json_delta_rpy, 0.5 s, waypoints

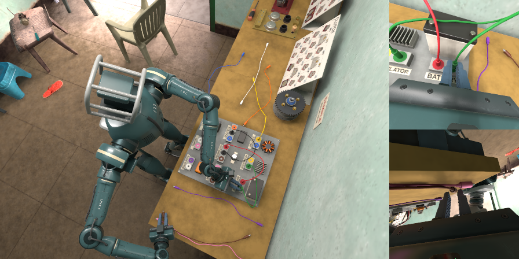R 307 -367 23, -42 70 -57, -86 -51 1, 17. L 603 -91 60, 79 -1 -62, -1 -100 0, 10. Base. Camera 555 -267 1231, -22 30 -93, 91 39 -9

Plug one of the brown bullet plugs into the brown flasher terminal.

{"right": {"position": {"x": 0.4, "y": -0.2, "z": -10.8}, "grip": 0.00}, "left": {"position": {"x": 1.1, "y": 1.0, "z": -32.8}, "rotation": {"roll": -0.6, "pitch": 0.8, "yaw": 0.0}, "grip": 0.00}, "base": {"forward": 0.3, "left": -0.1, "turn_left": 0.0}}
